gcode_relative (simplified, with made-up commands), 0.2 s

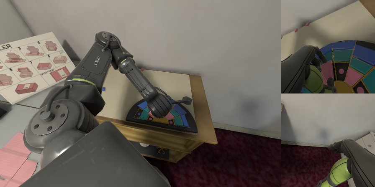R 520 -206 256, 0 0 -100, 100 0 0, 96, tips 15 -12 123, 21 106 124, 4 106 125, -13 107 122, -28 104 102. L 371 200 52, 13 -12 -98, -66 -76 1, 27, tips 16 -18 107, 16 -75 108, 6 -45 63, -10 -42 56, -22 -42 51. Base. Head 44 49. Camera 78 55 537, 47 46 -75, 70 -72 0

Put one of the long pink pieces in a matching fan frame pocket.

T2 G91 G1 X0.1 Y0.9 Z-5.5 A-0.4 B-1.0 C-0.7 S11.7
